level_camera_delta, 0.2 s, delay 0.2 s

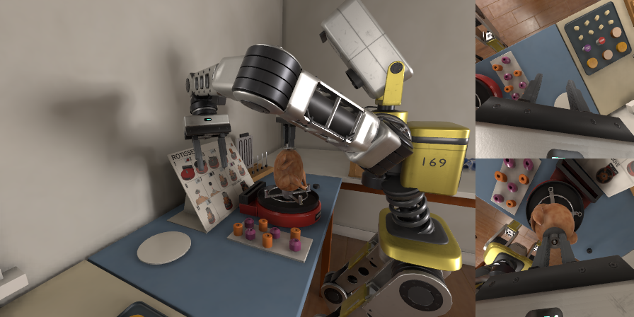R 185 153 823, 1 100 0, -35 0 94, 20. L -66 146 534, 15 91 -38, -94 0 -35, 48. Base. Camera 435, -1 24 97, 100 3 0

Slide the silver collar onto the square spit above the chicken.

R500509500500500501480 B500500500
